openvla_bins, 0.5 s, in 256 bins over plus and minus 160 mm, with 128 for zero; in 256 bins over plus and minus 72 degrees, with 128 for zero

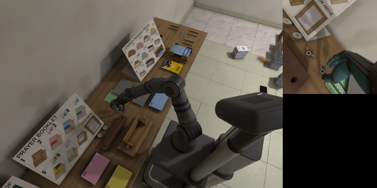R -166 100 1216, 7 59 81, -94 -23 25, 27, tips 12 19 104, 18 59 105, 4 59 105. Base. Camera 1097, 0 -57 -82

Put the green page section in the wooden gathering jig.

128 136 138 128 128 128 87 128 128 128 128 128 128 128 128 128 128 128 128
